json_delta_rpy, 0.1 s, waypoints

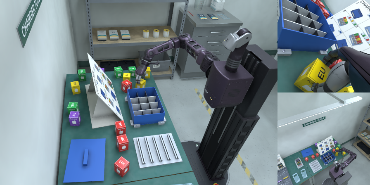R 430 -370 72, 2 2 -100, 73 68 3, 46, tips 13 11 104, 20 70 105, 6 70 105, -8 34 53, -17 33 48. Base. Camera 737 810 998, -19 -74 -65, -98 20 6

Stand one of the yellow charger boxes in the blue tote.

{"arm": {"position": {"x": 0.0, "y": 0.0, "z": 2.0}, "grip": 0.39, "thumb": {"thumb_x": 0.9, "thumb_y": 23.9, "thumb_z": -4.9}, "index": {"index_x": -1.0, "index_y": -12.8, "index_z": -0.8}, "middle": {"middle_x": -1.1, "middle_y": -14.7, "middle_z": -2.8}, "ring": {"ring_x": 0.0, "ring_y": 0.0, "ring_z": -1.2}, "little": {"little_x": 0.0, "little_y": -0.1, "little_z": -1.4}}, "base": {"forward": 0.0, "left": 0.1, "turn_left": 0.0}}
